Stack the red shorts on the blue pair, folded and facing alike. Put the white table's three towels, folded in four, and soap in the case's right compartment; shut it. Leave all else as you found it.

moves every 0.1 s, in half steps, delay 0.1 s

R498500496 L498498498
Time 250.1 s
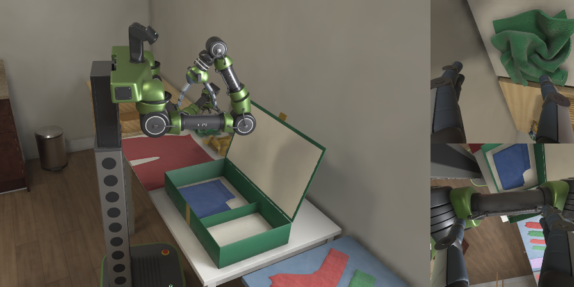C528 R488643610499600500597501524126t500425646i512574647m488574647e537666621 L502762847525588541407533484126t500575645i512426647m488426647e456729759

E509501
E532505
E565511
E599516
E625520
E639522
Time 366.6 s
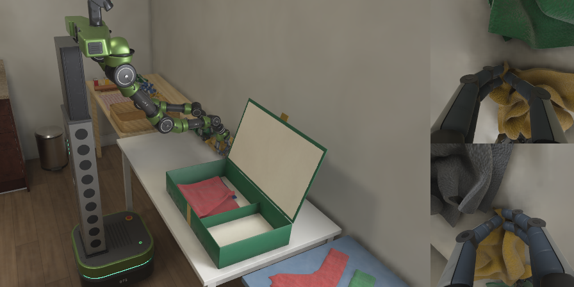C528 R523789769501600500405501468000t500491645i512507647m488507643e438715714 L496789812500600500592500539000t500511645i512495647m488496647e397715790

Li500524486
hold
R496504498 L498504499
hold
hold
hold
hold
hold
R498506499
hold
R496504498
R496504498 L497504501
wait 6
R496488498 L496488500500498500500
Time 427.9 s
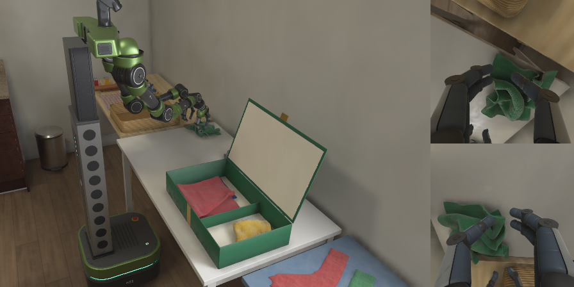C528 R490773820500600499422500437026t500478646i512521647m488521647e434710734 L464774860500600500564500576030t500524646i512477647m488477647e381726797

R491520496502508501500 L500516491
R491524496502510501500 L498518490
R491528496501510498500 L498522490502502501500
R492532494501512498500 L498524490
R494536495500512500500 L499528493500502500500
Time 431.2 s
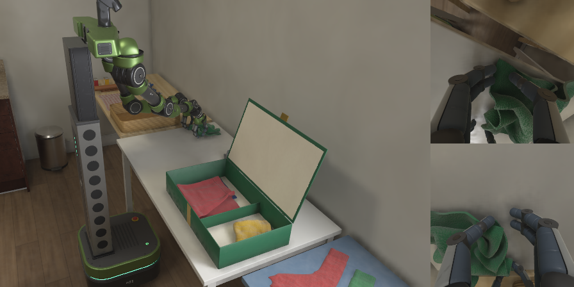C528 R486788823500600500415500447026t500478646i512521647m488521647e434704740 L464789858501600500566499575021t500520646i512482647m488481647e380727796

Lt500495500i500506500m500505500
Lt500495500i500506500m500505500
Lt500495500i500506500m500505500
Lt500495500i500506500m500505500
Lt500495500i500506500m500505500
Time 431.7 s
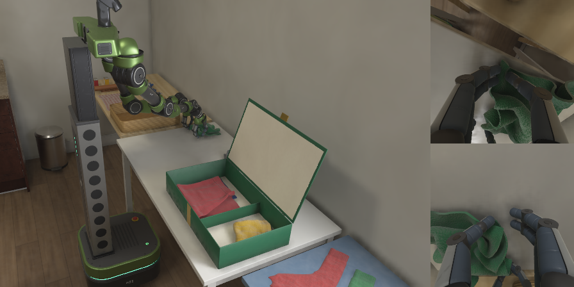C528 R486788823500600500415500447026t500478646i512521647m488521647e434704740 L464789858501600501566499575007t500514646i512490647m488488646e380727796

Lt500494500i500506499m500505500
Lt500494500i500507499m500505500
Lt500500499i500507499m500505500
Lm500506500
Li500503498m500507499
Lt500498499i500504498m500504499
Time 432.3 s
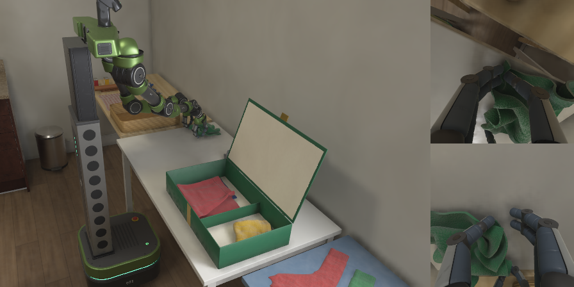C528 R486788823500600500415500447026t500478646i512521647m488521647e434704740 L464789858501600501566499575001t500512646i512495648m488493647e380727796

Lt500487495i500511495m500509496
Lt500477489i500520490m500516491
Lt500470482i500526485m500523486
hold
Lm500522487
L497504497
hold
hold
hold
hold
hold
L497504497
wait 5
R499500497
R499502497
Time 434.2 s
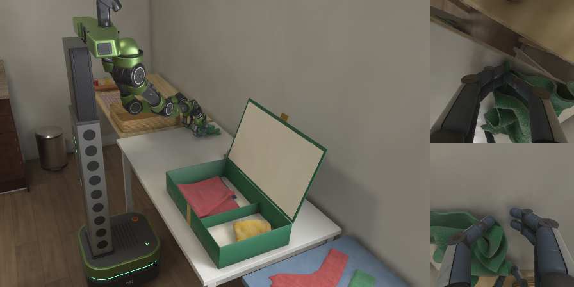C528 R486788823500600500415500447026t500478646i512521647m488521647e434704740 L464789858501600501566499575000t500510645i512496647m488496646e380727796

R499504497
R499504497
R499504497
hold
hold
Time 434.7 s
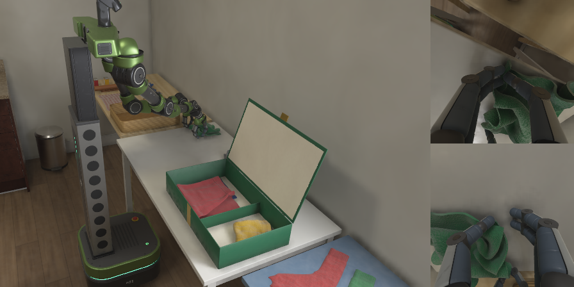C528 R486789823500600500415500448026t500478646i512521647m488521647e434704741 L464789858501600501566499575000t500510645i512496647m488496646e380727796

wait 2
R501500494
R500502489
R501504483
R501504478
R502504477
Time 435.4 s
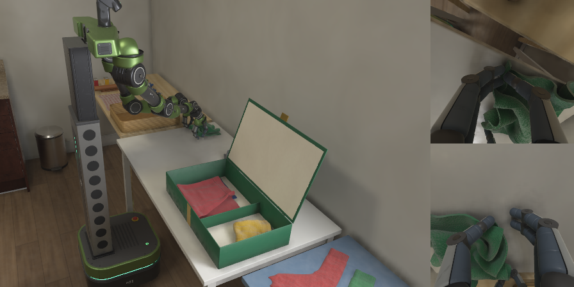C528 R486789822500600500415500447026t500478646i512521647m488521647e434705740 L464789858501600501566499575000t500510645i512496647m488496646e380727796

R501504474
R502504472t500499500
R502504472
R503504473
R503504475m500501500
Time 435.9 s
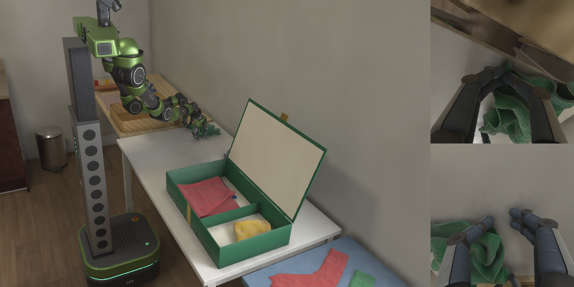C528 R487790817500600500415500447025t500477645i512520646m488520646e433710735 L464789858501600501566499575000t500510645i512496647m488496646e380727796

R502502477
R501504478t500501500i500502500m500502500
hold
hold
Ri500502501m500501501
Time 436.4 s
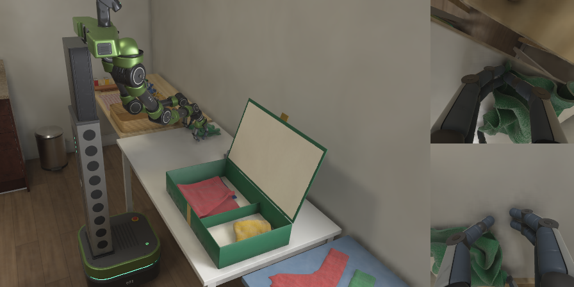C528 R487790814500600500415501447026t500478645i512521646m488521646e432713731 L464789858501600501566499575000t500510645i512496647m488496646e380727796

Rm500501501
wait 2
R498500495
R498496495
R500494496i500502501m500502501
R499490497
Ri500499500m500501500
Rm500499499
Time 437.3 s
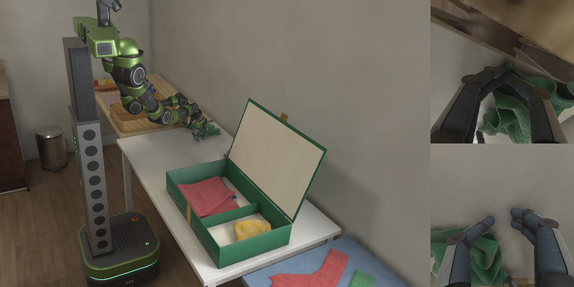C528 R487789814500600500415500447027t500478645i512522647m488522647e432713731 L464789858501600501566499575000t500510645i512496647m488496646e380727796

hold
hold
R503496503500498500500t500502500i500497499m500498500
R507496510499494502500t500506498i500494498m500495499
R509494515499490502500t500502499i500497499m500499500
R510494518499486502500t500506498i500495499m500495499
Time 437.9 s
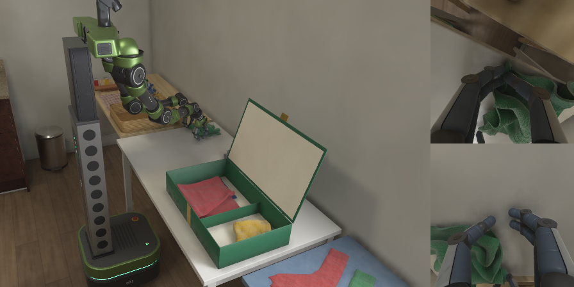C528 R488788815500600500416500446020t500481645i512518646m488519646e432713731 L464789858501600501566499575000t500510645i512496647m488496646e380727796

R508494521499484502500t500500501i500500501m500499500
R507494523498484504500t500504499i500497499m500497499
R503496523498484504500t500497502i500503501m500502501
R500496524498484504500t500497501
R497496525499488502500i500503501m500502501
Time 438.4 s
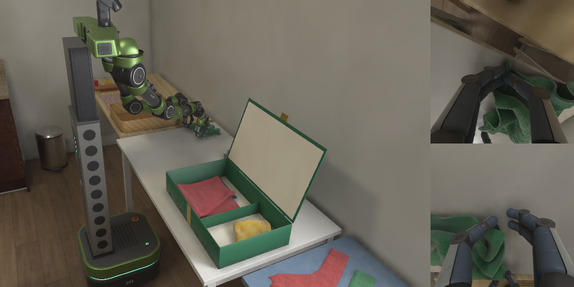C528 R489788820498600498422497437016t500483645i512516646m488517646e436707736 L464789858501600501566499575000t500510645i512496647m488496646e380727796

R494498524
R492498523
R491498520
R492498518
R492498514
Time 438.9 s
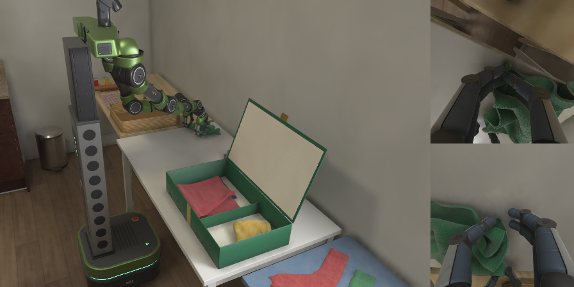C528 R488788825497600498425496434021t500481645i512518647m488518647e438700743 L464789858501600501566499575000t500510645i512496647m488496646e380727796

R494498508
hold
hold
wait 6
R498500495
R498502495
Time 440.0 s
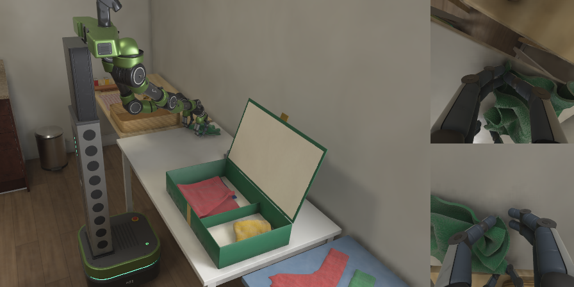C528 R487788827497600498425496434021t500481645i512518647m488518647e439696746 L464789858501600501566499575000t500510645i512496647m488496646e380727796

R497504497
R499504497
R499506497
R500506496
R500504496
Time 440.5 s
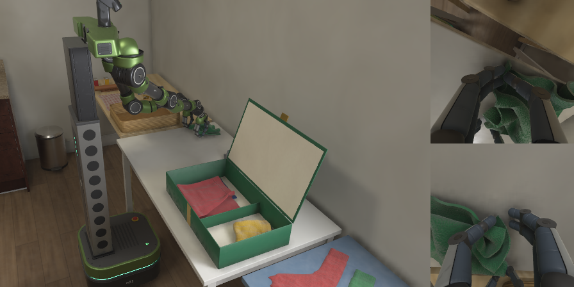C528 R487789827497600498425496434021t500481645i512518647m488518647e439695747 L464789858501600501566499575000t500510645i512496647m488496646e380727796

R498502495
hold
hold
Rt500504500i500495500m500495500
hold
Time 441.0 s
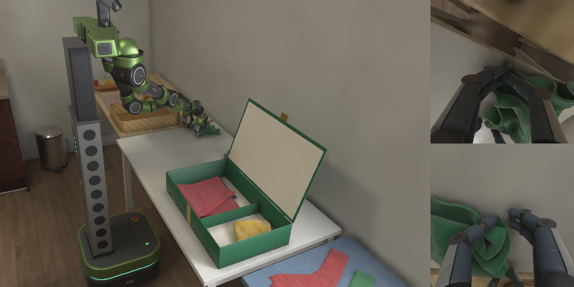C528 R488790827497600498425497434020t500481645i512518647m488518647e440693748 L464789858501600501566499575000t500510645i512496647m488496646e380727796

Ri500495500m500495500
Rt500504500i500495500m500495500
Rt500504501i500495500m500495500
Ri500495500m500495500
Rt500504500i500495500m500495500
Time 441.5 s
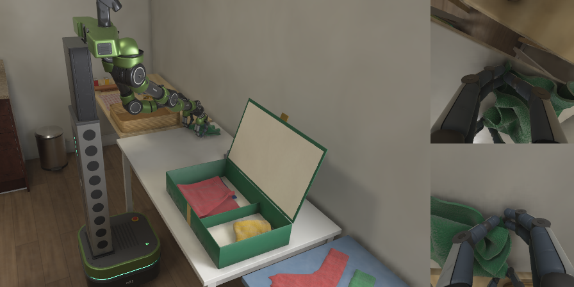C528 R488790827497600498425497434007t500487645i512511647m488511647e440693748 L464789858501600501566499575000t500510645i512496647m488496646e380727796

R496504494t500505500i500495500m500495500
Rt500505500i500495500m500495500
Rt500505500i500495500m500494500
Rt500505500i500495500m500494500
Rt500505500i500495500
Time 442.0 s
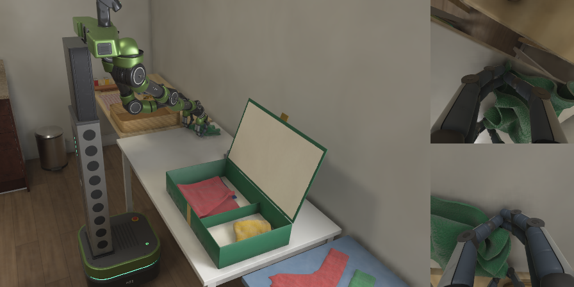C528 R488790827498600498425497434000t500493645i512504647m488505647e440692749 L464789858501600501566499575000t500510645i512496647m488496646e380727796

Rt500505500m500495499
Rt500512494i500490495m500489495
Rt500522486i500481489m500479489
Rt500530479i500474484m500473484
R496500494t500528481i500476486
R498500495
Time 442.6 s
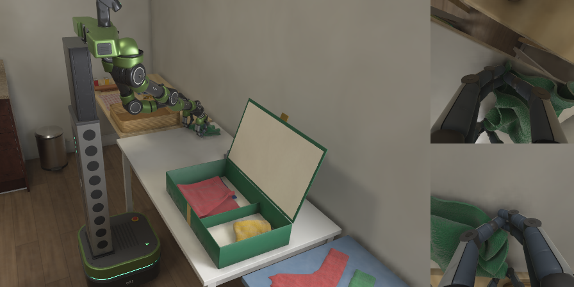C528 R487790827497600498425497434000t500499644i512500646m488501647e440692749 L464789858501600501566499575000t500510645i512496647m488496646e380727796

R498500495t500522485i500481488m500478487
hold
R498502495
hold
hold
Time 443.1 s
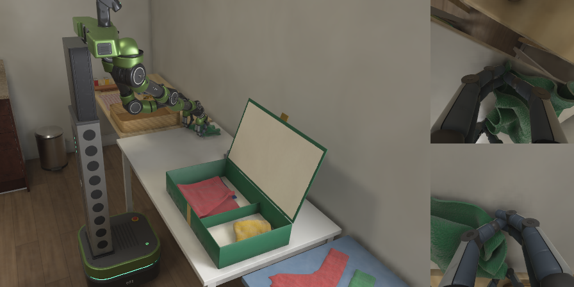C528 R487790827497600498425497434000t500501642i512497645m488499646e441691749 L464789858501600501566499575000t500510644i512496647m488496646e380727796

hold
hold
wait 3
R499500493t500518487i500485490m500482489
R500494491t500501497i500502498m500499497
R499488488t500480502i500519501m500514499
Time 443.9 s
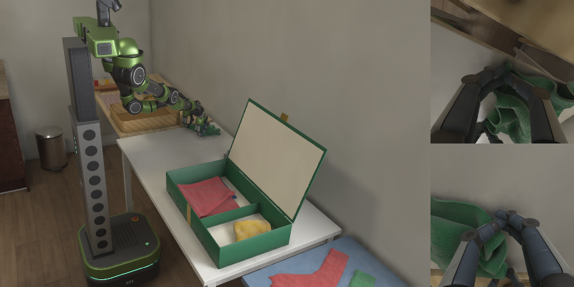C528 R487790827497600498425497434000t500501642i512497645m488499646e441690750 L464789858501600501566499575000t500510644i512496647m488496646e380727796

R499482488t500477503i500526502m500520500
R497478488t500475504i500522502m500519501
R497476488501502498500t500483503i500518502m500518502
R496476485501506498500
R494476484503508497500
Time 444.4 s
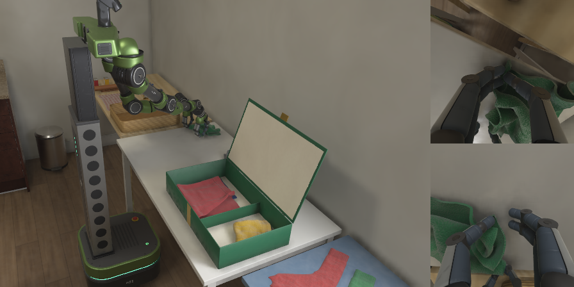C528 R487787825497600498425497434027t500476645i512521646m488519646e437701743 L464789858501600501566499575000t500510644i512496647m488496646e380727796

R495476482
R493480481501506498500
R493480481501506498500
R492482483501506498500
R491484485501506498500
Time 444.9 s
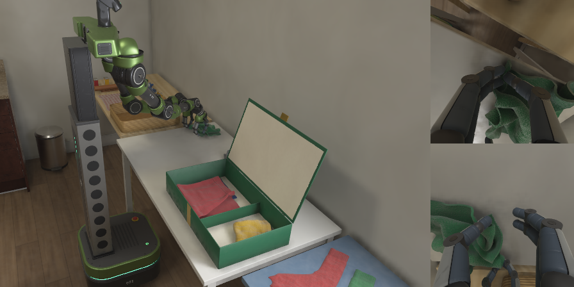C528 R487783822499600499422499437036t500473646i512526646m488526646e434708737 L464789858501600501566499575000t500510644i512496647m488496646e380727796

R493488486501504498500
R495492491
R496496494
hold
R499498497
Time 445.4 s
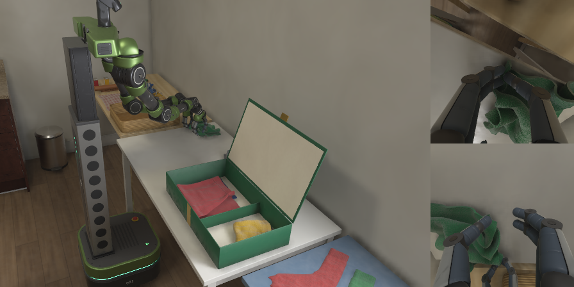C528 R485781820500600500420500440036t500473646i512526646m488526646e432711734 L464789858501600501566499575000t500510644i512496647m488496646e380727796

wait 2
R499490484500504500500 L497488497
R500480471500508500500 L495472496499500502500
R499474458500510500500 L496456494
R500470452500510500500 L499444493
R500470447500510500500 L500440491
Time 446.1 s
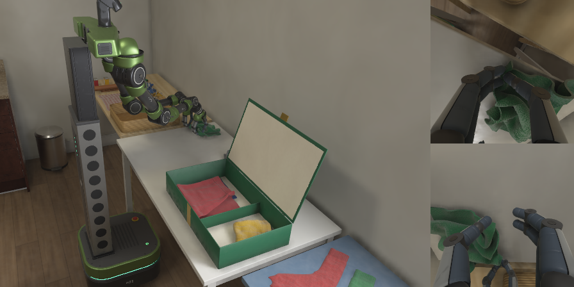C528 R485778817500600500418500442036t500473646i512526646m488526646e431714730 L463786858500600500566500575000t500510644i512497647m488496646e380727796

R499470445500512500500 L498438490
R498472442500512500500 L498438490499500502500
R497472439500514500500 L497436488
R497472435500514500500 L498432486500500500500
R497472428500514500500 L497430483502502496500
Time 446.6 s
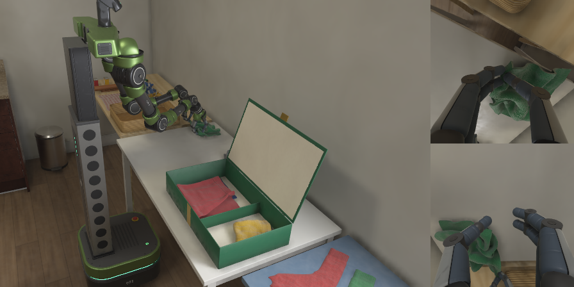C528 R485772806500600500414500449036t500473646i512526646m488526646e427720721 L463774857500600500566500575000t500510644i512497647m488496646e380727796

R497472424500514500500 L496428476503502493500
R497472420500514500500 L494428471504502491500
R494474416500514500500 L492426464505502489500
R494474412500514500500 L490426458505502489500
R495476410499514502500 L491426452505502489500
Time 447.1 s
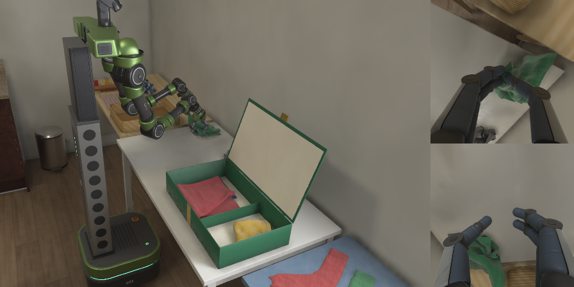C528 R485767791500600501409501458036t500473646i512526646m488526646e423726711 L462759852504600502567495574000t500510644i512497647m488496646e378728793

R493476409499516502500 L490426449507502490500
R492478411498516499500 L491426448507502490500
R491478413498514499500 L490426449507504490500
R490478416498512499500 L490428449505504489500
R490478421500512500500 L491428452506504487500
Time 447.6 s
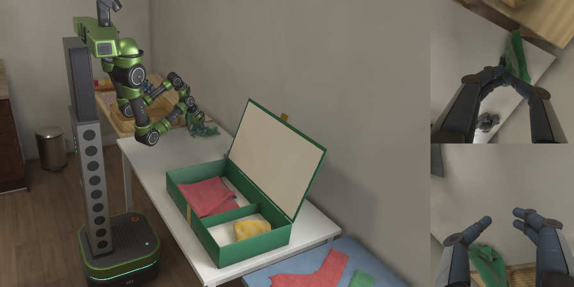C528 R483762772500600501405500468036t500473646i512526646m488526646e418730699 L461744842512599507567487573000t500510644i512497647m488497646e374730789

R489478427500510500500 L490430454506502487500
R489478431500508500500 L491434456506502487500
R490480436499506502500 L490438458506502487500
R488482440497506501500 L491442461508502488500
R488484444 L491444461508502488500
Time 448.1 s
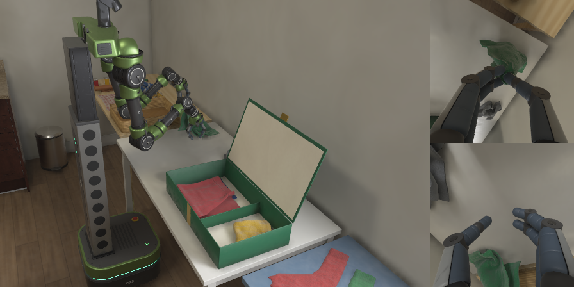C528 R482758757500600501403500475036t500473646i512526646m488526646e413732690 L459730833521597511567478571000t500510644i512497647m488497646e372730786

R488484449500506500500 L492448464507502490500
R489484451 L492450464505502489500
R489486456500506500500 L491454467504502491500
R490488458 L493456468504502491500
R491488463498504499500 L492460470504502491500
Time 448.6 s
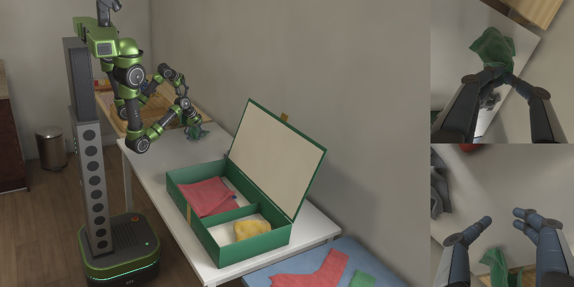C528 R480755748500600501402500478036t500473646i512526646m488526646e408732684 L458720827528595515566470569000t500510644i512497647m488497646e371731784

R492490474 L495470478
hold
R496498494
hold
hold
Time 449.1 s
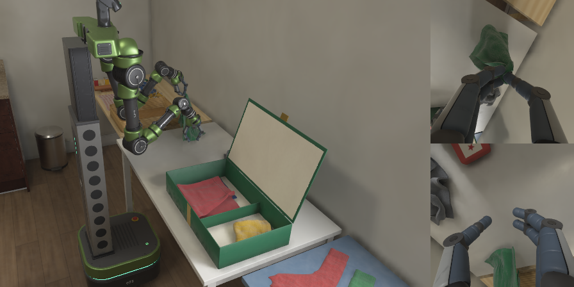C528 R478753742500600500402500480036t500473646i512526646m488526646e406733682 L458714822533593516565465567000t500510645i512497647m488497646e371731784

hold
hold
R497500501 L496500498
hold
hold
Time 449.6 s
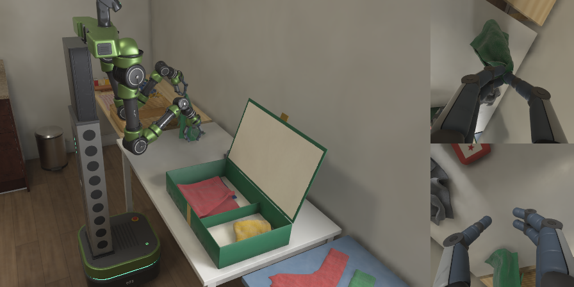C528 R478753742500600500402500480036t500473646i512526646m488526646e406733682 L458714822533593516565465567000t500510645i512497647m488497646e371731784

hold
hold
hold
hold
hold
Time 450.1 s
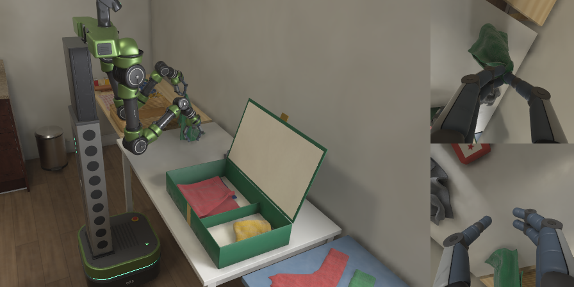C528 R478753742500600500402500480036t500473646i512526646m488526646e406733682 L458714822533593516565465567000t500510645i512497647m488497646e371731784

hold
hold
hold
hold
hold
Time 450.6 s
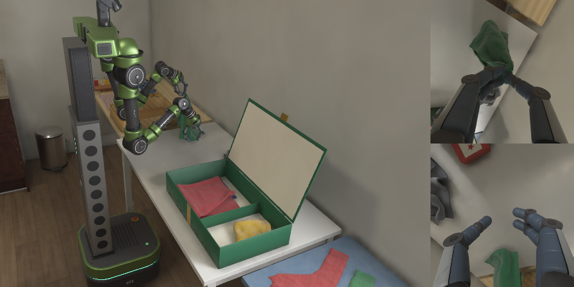C528 R478753742500600500402500480036t500473646i512526646m488526646e406733682 L458714822533593516565465567000t500510645i512497647m488497646e371731784

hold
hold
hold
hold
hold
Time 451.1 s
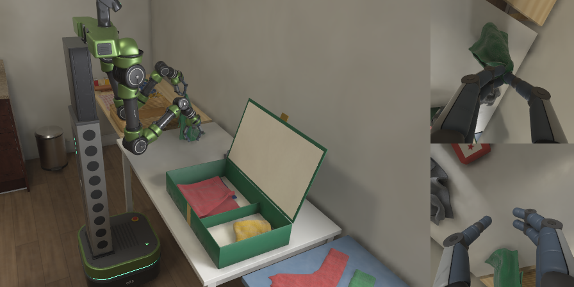C528 R478753742500600500402500480036t500473646i512526646m488526646e406733682 L458714822533593516565465567000t500510645i512497647m488497646e371731784

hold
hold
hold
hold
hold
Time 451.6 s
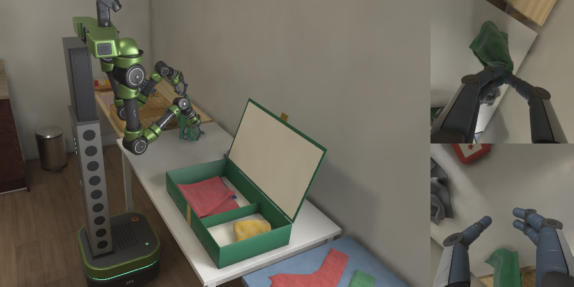C528 R478753742500600500402500480036t500473646i512526646m488526646e406733682 L458714822533593516565465567000t500510645i512497647m488497646e371731784

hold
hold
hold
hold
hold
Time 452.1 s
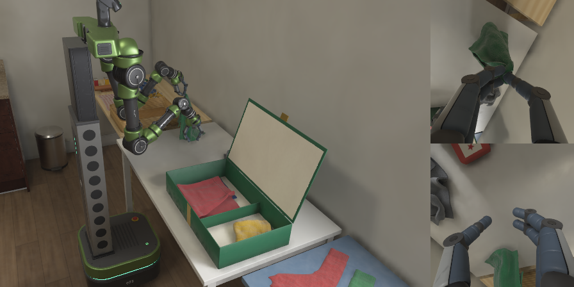C528 R478753742500600500402500480036t500473646i512526646m488526646e406733682 L458714822533593516565465567000t500510645i512497647m488497646e371731784

R494500508500498500500 L499504508
R488502517502494501500 L500508515499498502500
R484504526502492501500 L501514522498498504500
R482506529500490500500 L501516527498498505500
R482506534500490500500 L500518529498498505500
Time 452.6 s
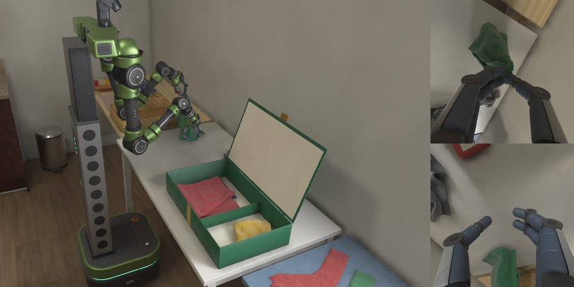C528 R477754745500600500403500477036t500473646i512526646m488526646e406733682 L458716825531594516565467568000t500510644i512497647m488497646e371731784

R482506534500490500500 L502520529497498507500
R481506537500488500500 L503522532497498507500
R478508538500488500500 L503524532495498506500
R479508541502486501500 L503526537495498506500
R478508543502486501500 L503530537495496506500
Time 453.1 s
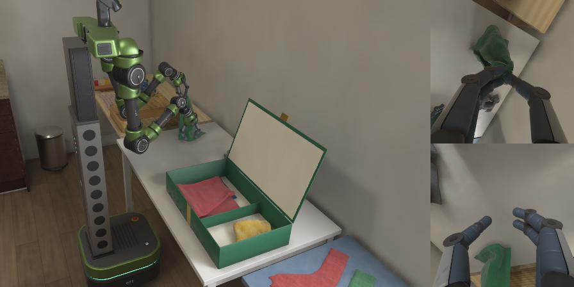C528 R474755752500600500405500470036t500473646i512526646m488526646e407732684 L459720831527595514566471570000t500510644i512497647m488497646e373730786

R478510545502486501500 L504532539497496507500
R476510544500486500500 L507532538497496507500
R476512544500488500500 L507534538498496505500
R478510545501488498500 L507534538498496505500
R479510546501490498500 L506536536498496505500
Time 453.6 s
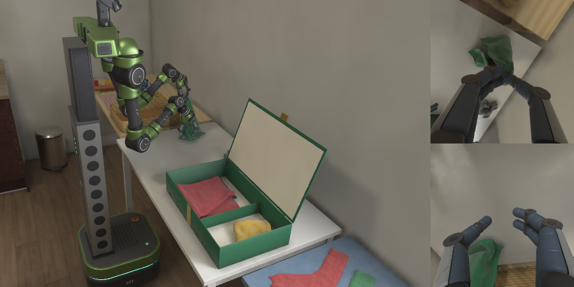C528 R469758762500600500408500460036t500473646i512526646m488526646e409732687 L460727840521597511565478572000t500510644i512497647m488497646e375729789

R478510543500490500500 L506536536496496505500
R480512539502490501500 L507534534496496505500
R481512537502490501500 L506534531496496505500
R484510535502490501500 L506532529498496505500
R485508533500492500500 L505530527498496505500
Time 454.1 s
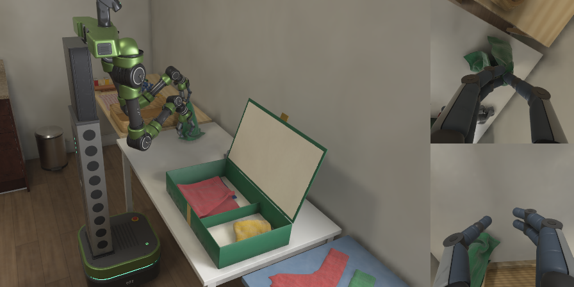C528 R465760771500600500411500454036t500473646i512526646m488526646e410732690 L461735847517598508564483575000t500510644i512497647m488497646e377729792

R485508528500492500500 L504528524
R486508526500494500500 L505526522498498504500
R488506525500494500500 L504524520498498504500
R490506522500494500500 L505522518498498504500
R493504515
